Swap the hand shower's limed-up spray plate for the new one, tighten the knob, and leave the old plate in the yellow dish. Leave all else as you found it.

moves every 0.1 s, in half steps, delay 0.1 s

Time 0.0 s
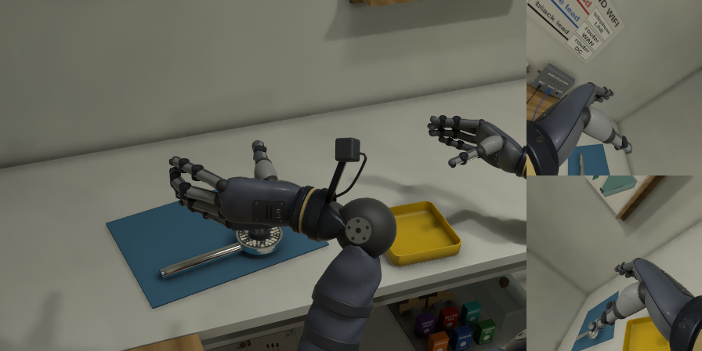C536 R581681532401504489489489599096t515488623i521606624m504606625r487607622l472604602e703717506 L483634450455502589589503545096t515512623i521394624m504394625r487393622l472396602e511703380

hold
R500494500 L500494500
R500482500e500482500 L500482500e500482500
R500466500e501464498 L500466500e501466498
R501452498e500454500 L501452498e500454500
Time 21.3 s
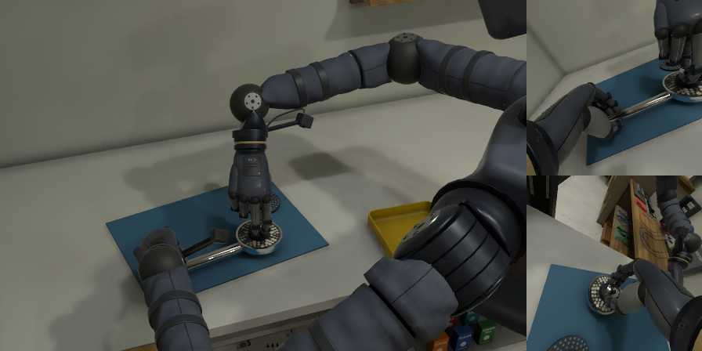C536 R496715514499600500524500403021t516529624i524565625m506565625r490543556l478542551e559655555 L460724494519591538546526415013t515469624i522442625m504440625r488440621l472444609e488685380

R500498497501400499500
R500498497501436499500
hold
R501500501501494499500t500519494i498489497m500492497
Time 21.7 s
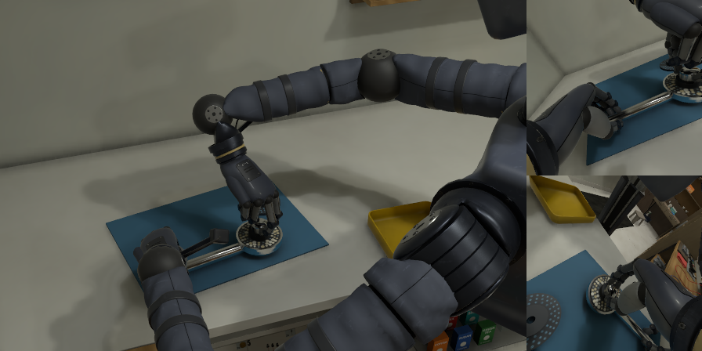C536 R496715514499600499572500430021t516530624i525566625m506566625r490543556l478542551e550654544 L460724494519591538546526415013t515469624i522442625m504440625r488440621l472444609e488684380

Lt504471488r500503499
hold
Rt500515496i498492498m500494498
R501498499501502499500t500505499i499497500m500498500
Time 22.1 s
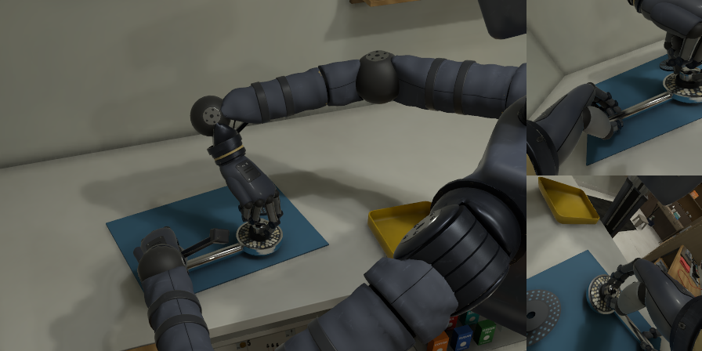C536 R496715514500600499574500432021t516529624i524566625m506566625r490543556l478542551e550654543 L460724494519591538546526415013t515469624i522442625m504440625r488440621l472444609e488684380

R501498499501504499500t500499500i500501500m500501500
R501500499500512500500t500498500i500502500m500502500
R503500500500524500500t500498500i500503500m500503500e516496524
R503500503500556500500t500497500i500504500m500504500
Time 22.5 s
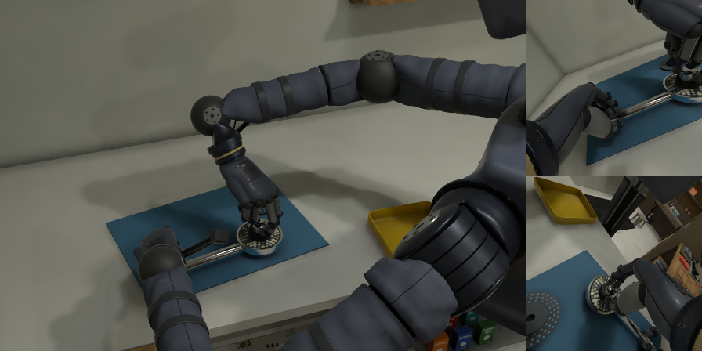C536 R496715514500600500569500427026t516526624i524568625m506568625r490543556l478542551e551654545 L460724494519591538546526415013t515469624i522442625m504440625r488440621l472444609e488685380

R503500503500586500500t500496500m500504500r500498503l501498502
R503500503500602500500t500496500i500502500r500498506l500499503e573502582
R501498501500606500500r500498506l501498506
R501500499500606500500i500501500r500500502l500499504e581486570
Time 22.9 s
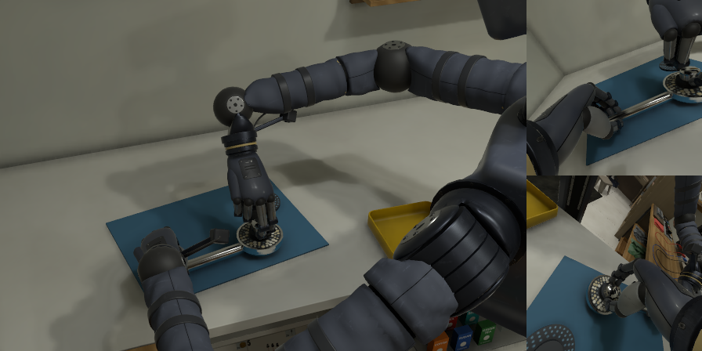C536 R496715514500600501513501401034t516522624i524571625m507572625r490541560l478541553e565654561 L461724494519591538546526415013t515469624i522442625m504440625r488440621l472444609e488684380

R501500499499604501500r500500502
R501498499499592501500r500500502l500500502e553452541
R501498499499580501500e530434524
R500500500500570503500r500500502 Li498514494m501513493
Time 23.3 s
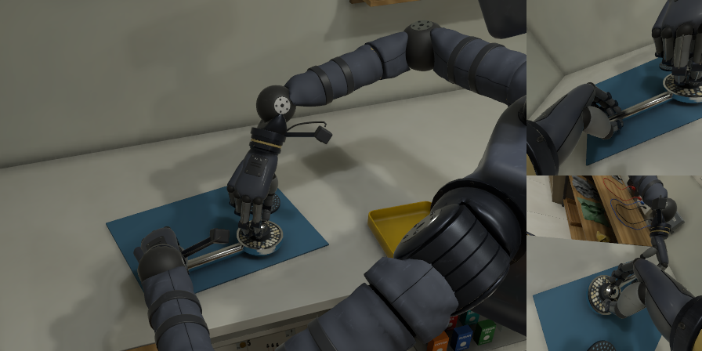C536 R496715514501600501451501413036t516521624i524572625m507572625r490541563l478539557e575648569 L461724494519591538546526415013t515469624i522442625m504440625r488440621l472444609e488684380

R500500500501562501500t499500500r500500502l501500501
R501498499500558500500e500452497
R503500497497554500500l500500501e504492502
R501502499499556499500e511536509
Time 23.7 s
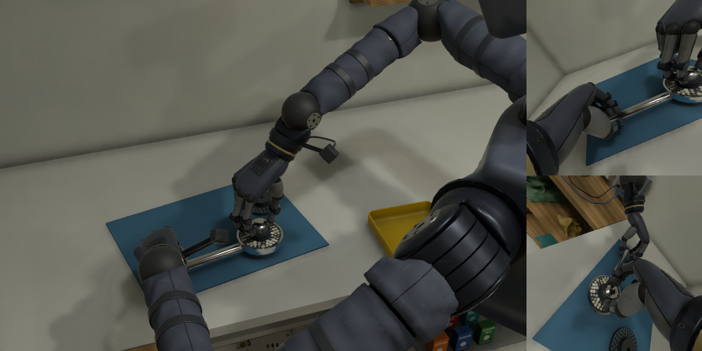C536 R497715513500600501414501449036t515521624i524572625m507572625r490541565l479539559e577636570 L461724494519591538545526415013t516469624i521442625m505440625r488440621l472444609e488685380

R499500501500572500500e508574506 Le500500500
R497500503501586501500
R496498501501596501500
R496498498501602501500
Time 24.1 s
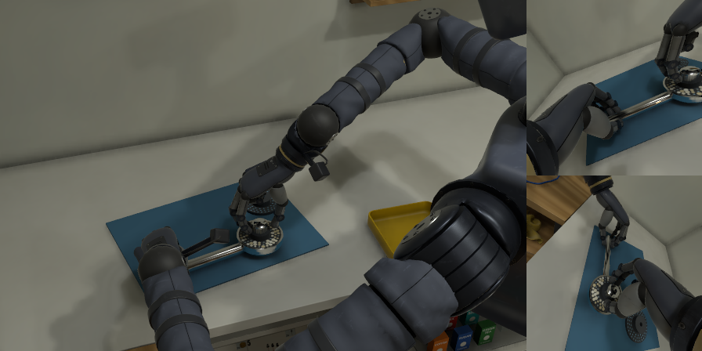C536 R497715514500600500400500501036t515521624i524572625m506572625r490541566l478539559e575648569 L461723494519591538546526415013t515469624i521442625m505440625r488440621l472444609e487684380

R496500498500606500500
R497500500501608499500e430530439
R500500500501606499500e426512432
R500500500501606499500
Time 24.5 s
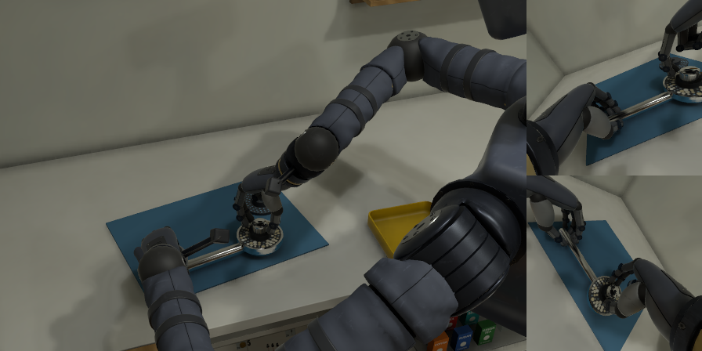C536 R496714513500600499430500571036t515521624i524572625m507572625r490541566l478539559e562654558 L461724494519591538546526415013t516469624i521442625m505440625r488440621l472444609e488684380

R500500500503606497500e438502430
R501502499502606496500e437470425
R500500500500606497500e448468432
R499498501500604497500
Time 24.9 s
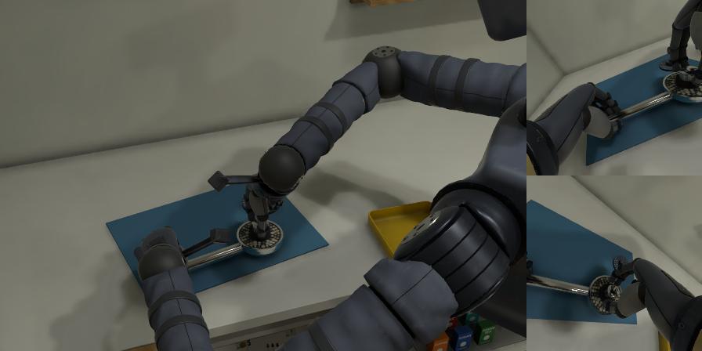C536 R496715514499600500490500599036t515521624i524572625m507572625r490541566l478539559e552653546 L461723494519591538546526415013t516469624i521442625m505440625r488440621l472444609e487685380

R501498501501570499500
R503500500501528499500
hold
hold
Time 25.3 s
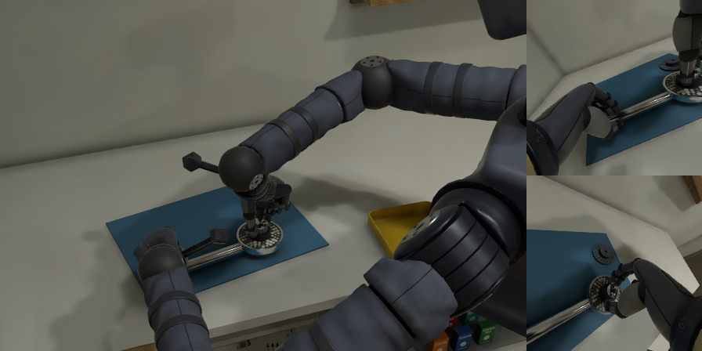C536 R496714514500600500540500592036t515521624i524572625m507572625r490541566l478539559e547654538 L461724494519591538545526415013t516469624i521442625m505440625r488440621l472444609e487685380

Rt500502500i499498500m500497500
R499500501500498500500t500510500i499490500m500495500
Ri500495500m500495500
R501500501500498500500t500504500i500495500m500495500
R501500501500496500500t501502499m500498499
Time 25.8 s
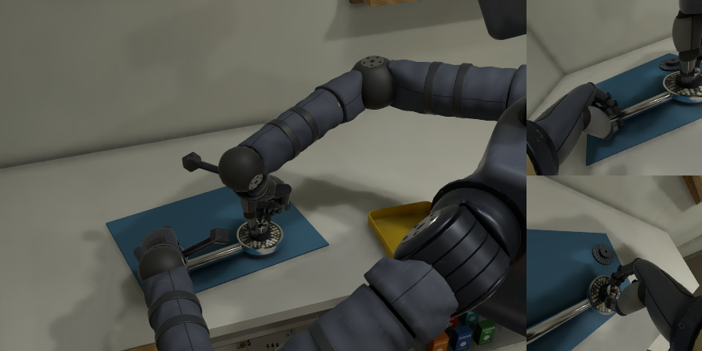C536 R496714514500600500539500592025t515527624i524566626m506568626r490541566l478539559e547654538 L461724494519591538546526415013t516469624i521442625m505440625r488440621l472444609e487685380

Rt501510497i499493498m500494497r500500498l501500498e499490501
R500500500500494500500t502519494i499491497m499492496r500500497
R499500499500484500500t502521493i499491497m499491497l501500497
R500498500499450501500i499491497r500500497e511478525
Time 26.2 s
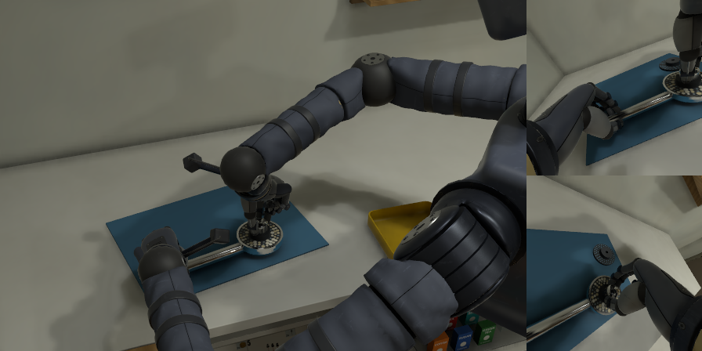C536 R496715514500600501536500593022t515528624i524564625m506566625r490541564l479539558e547653539 L461724494519591538546526415013t516469624i521442625m505440625r488440621l472444609e487685380

R500498500499414501500t501519494i498490497m500491497r500500497l500500498e520448541
R501498499500398500500t500519494l500500498 Le501502501
R503498497500394500500r500500497l500500498
R503498497499394499500 Lt503471488i498513495
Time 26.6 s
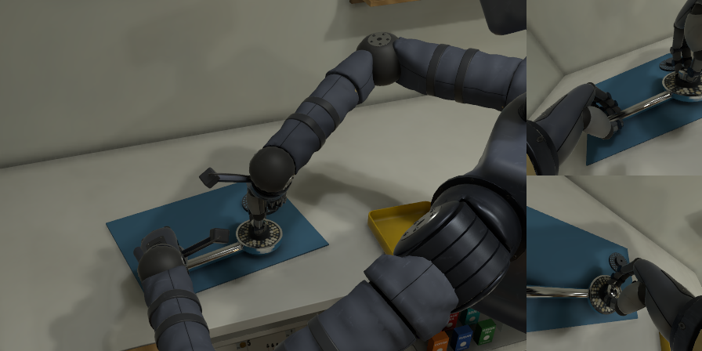C536 R496715514500600500474500597021t516530624i524565625m506566625r490540560l479540555e554644550 L461724494519591538546526415013t516469624i521442625m505440625r488440621l472444609e488685380

R501498499499394499500r500501497l500501498e557468564
R501498501500396500500
R501498501499396501500e567476561
R501498501497394500500t499518494r499501499l500501498
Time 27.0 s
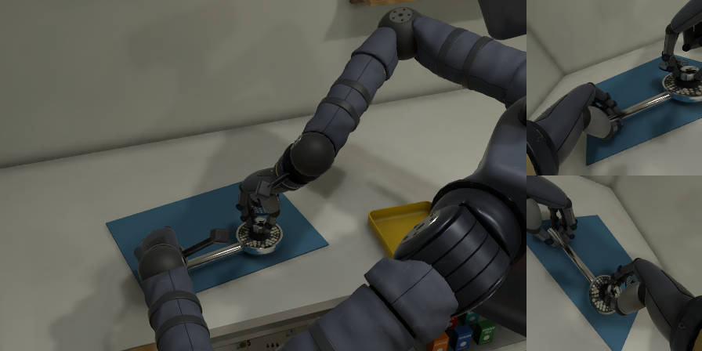C536 R496715514501600501413500550021t516530624i523564625m506566625r491541557l479541553e566638563 L461723494519591538545526415013t515469624i519442625m505440625r488440621l472444609e488684380

R501500501499398501500e556472539
R501500501499414501500
R499498501499430499500r500501499
R499500501499438499500
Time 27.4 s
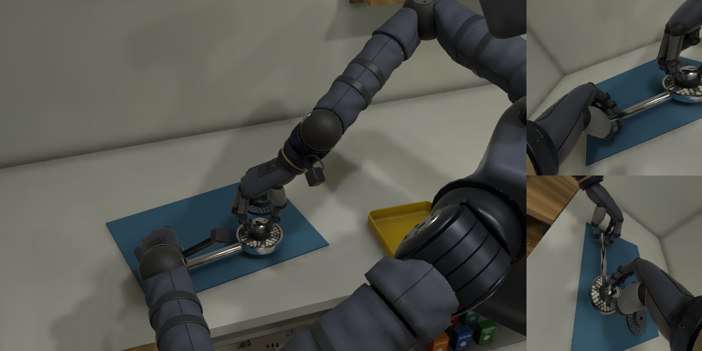C536 R497715513500600501401500489021t515530624i523564625m506567625r490542557l478541551e574633568 L461723494519591538545526415013t515469624i519442625m505440624r488440621l472444609e488685380

R499500501497444500500
R497498503499450501500e497494497
R497498503500454500500e508536512
R499498499500456500500e516574521
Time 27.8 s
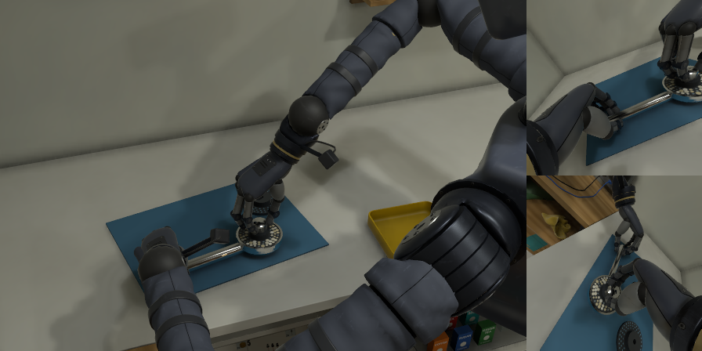C536 R497715514500600500416500446021t515529624i523564625m506566625r490543556l478541551e575631568 L461723494519591538545526415013t515469624i519442625m505441624r488440621l472444609e488685380

R500498500500454500500e516588518
R500500500500440500500e508600506 Lt503471488i501512496
R499500499500424500500e489600488
R500500500500414500500
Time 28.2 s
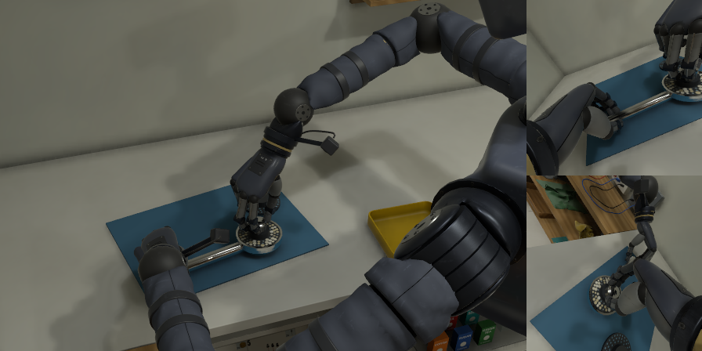C536 R497715514500600500443500418021t515529624i523563625m506566625r490543556l478541551e576651569 L461723494519591538546526415013t515469624i520442625m505440624r488440621l472444609e488685380

R499500501500404500500
R499498499501396499500
R497498497501392499500
R497500497501392499500e416492417
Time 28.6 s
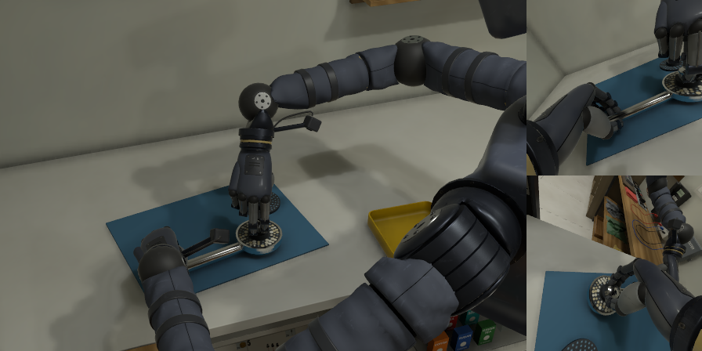C536 R497715514499600500501500400021t515529624i523563625m506566625r490543556l478541551e567656562 L460723494519591538546526415013t515469624i521442625m505441624r488440621l472444609e488685380

R499500499501392499500e419478411
R499498499501408499500t499520494i499492498
R499498499501450499500
hold
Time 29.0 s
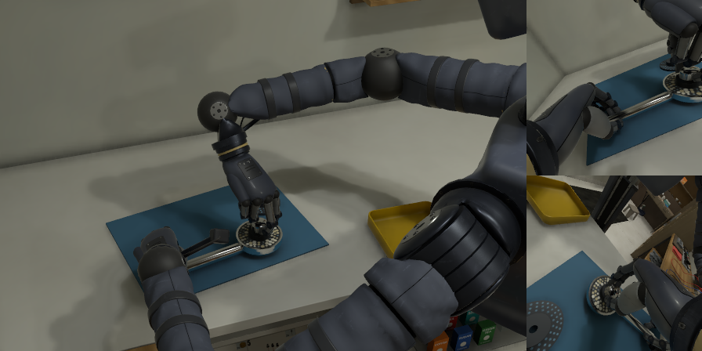C536 R496715514499600499568499427020t515529624i524563625m506566625r490543556l478541551e552654545 L460723494519591538546526415013t515469624i521442625m505440624r488440621l472444609e488685380

hold
hold
R499498499t499511496i499494498m500495498
R499498499503502500500t500502500i500499500m500499500
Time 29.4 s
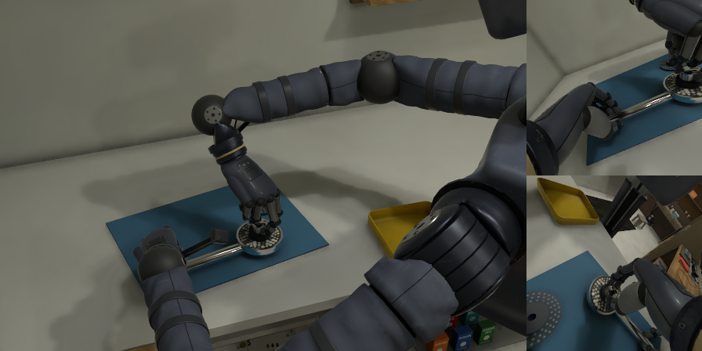C536 R496715514500600499573499432020t515530624i524564625m506566625r490543556l478541551e550654543 L460723494519591538546526415013t515469624i521442625m505440624r488440621l472444609e488685380

R500500497503510500500t500499500i500501500m500501500
R500500500500524500500t500498500i500503500m500502500
R500500500500556500500t500498500i500504500m500504500e533504546
R501500501500588500500t500496500i500506500m500505500r500499501l500499501
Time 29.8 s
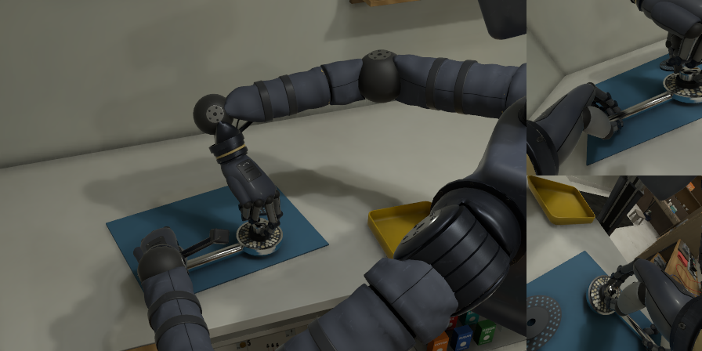C536 R496715514500600500567500426025t515526624i524566625m506568625r490543556l478541551e552654545 L460723494519591538546526415013t515469624i521442625m505440624r488440621l472444609e488685380

R504500502500602500500t500495500i500505500m500503500r500497503l501497503e574500584
R504500502500606500500r500498506l501498505
R503500500500606500500t500498500e577488568
R501500499499604501500r500500503
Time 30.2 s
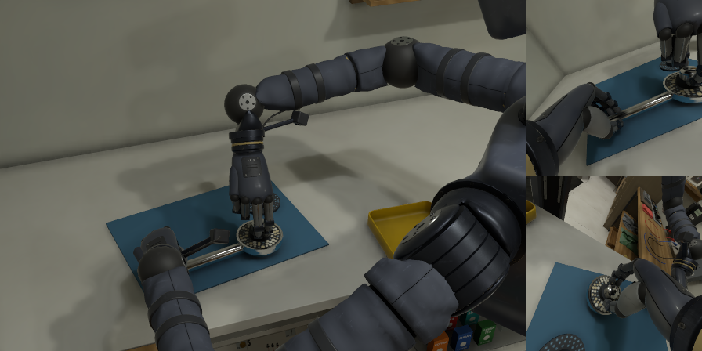C536 R496715514500600501504501400035t515522624i524572625m506572625r490540559l479539554e565654561 L460723494519591538546526415013t515469624i521442625m505440624r488440621l472444609e488685380

R501498499499592501500r500500502l500501503e553458541
R500500500499578501500r500500502e530442524
R500500500500572503500r500500502l500500503
R501500499501566501500r500500502
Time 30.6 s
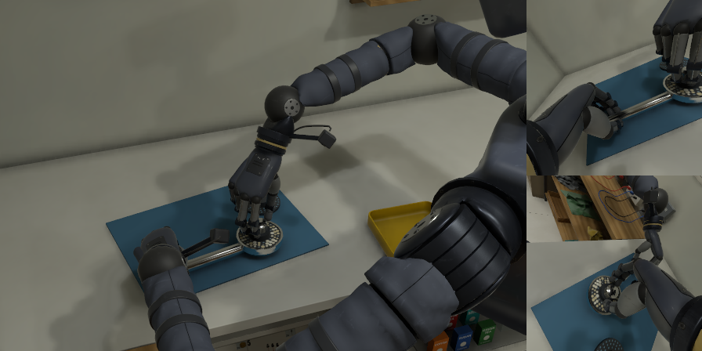C536 R496715514501600501435501424036t515521624i524572625m506572625r490540564l479540558e577643570 L460723494519591538546526415013t515469624i521442625m505440624r488440621l472444609e488684380

R501500499500560500500r500500502e504460502
R501500499497558500500e505510503
R501502499497564500500e512556508 Le499502501
R499500501500578500500e507580502
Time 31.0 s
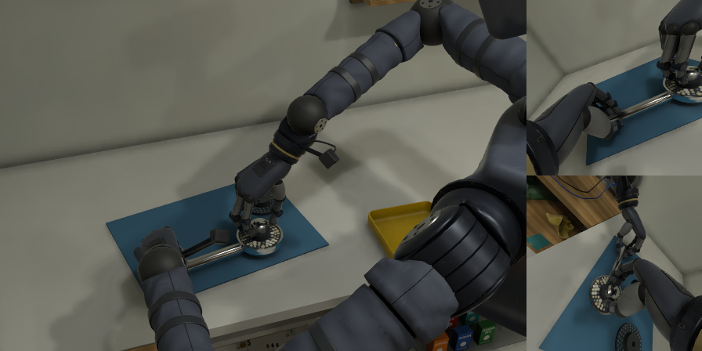C536 R497715513501600500408501460036t515521624i524572625m506572625r490540566l479539559e579643571 L461723494519591538546526415013t515469624i521442625m505440624r488440621l472444609e488685380

R497500503501590501500
R496498501501600501500
R496498498501604499500
R497500497501606499500e430526445
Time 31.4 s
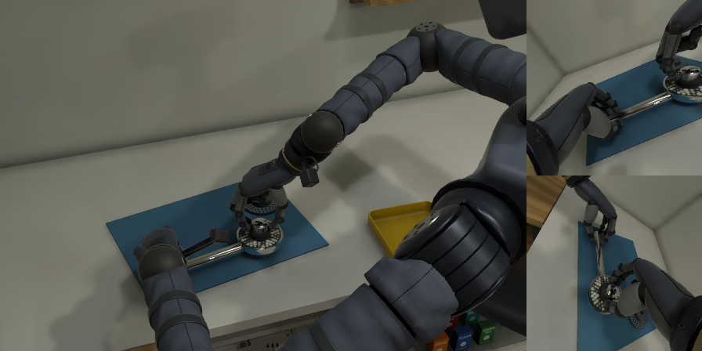C536 R497714513500600499403500526036t515521624i524572625m506572625r490540566l479539559e572655566 L461723494519591538546526415013t515469624i521442625m505440624r488440621l472444609e488685380

R499502499501606499500e426512437
R499502501501606499500 L500502500
R499500501501606499500e434512428
R501502499502606496500e434482428
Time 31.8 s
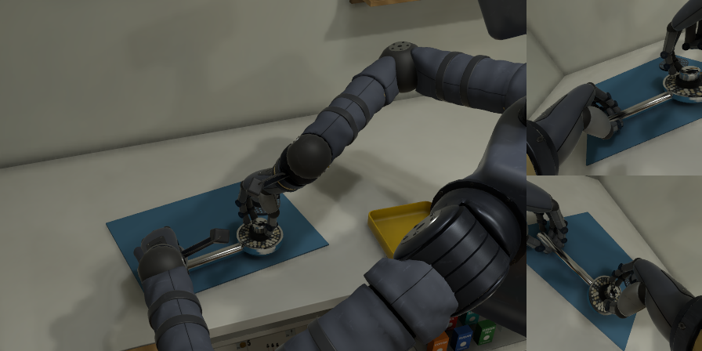C536 R496714513499600499450501586036t515521624i524572625m506572625r490540566l479539559e558658553 L461723494519591538546526415013t515469624i521442625m505440624r488440621l472444609e488685380

R500500500502606496500e438456430
R500498500501606499500e450472435
R500498500501596499500e464492444
R501500499500558497500
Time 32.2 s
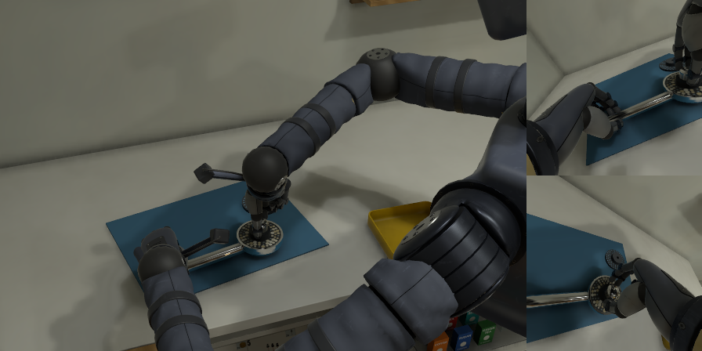C536 R496714513499600500524500597036t515521624i524572625m506572625r490540566l479539559e548653540 L461723494519591538546526415013t515469624i521442625m505440624r488440621l472444609e487685380

hold
R501500501
R501500501500500500500
hold
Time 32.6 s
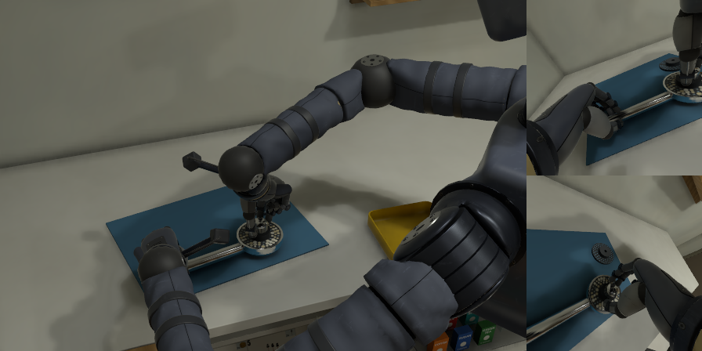C536 R496714513500600500540500592036t515521624i524572625m506572625r490540566l479539559e547653538 L461723494519591538546526415013t515469624i521442625m505440624r488440621l472444609e487685380

hold
Rt500505500i500495500m500495500
R499500501500498500500t500510500m500490500
R499500501500496500500t500504500i500495500m500495500
R499500501t500504500i500495500m500501500
